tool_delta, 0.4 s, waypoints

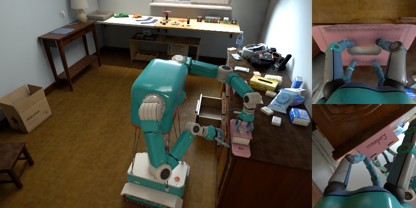R 394 875 901, 88 44 18, 42 -89 18, 0, tips 0 -5 122, 98 0 106, 0 6 122, -94 0 110. L 534 848 947, 0 100 0, -50 0 87, 67, tips 0 43 123, 37 0 123, 0 -37 123, -39 0 123. Base. Camera 924, 0 58 82, 100 0 0

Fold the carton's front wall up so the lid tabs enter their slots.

R450467483511527476500t500501499i502500498m500498499r501500500 L507508501500500500527t500511500i521500500m500484500r485500500 B500500500
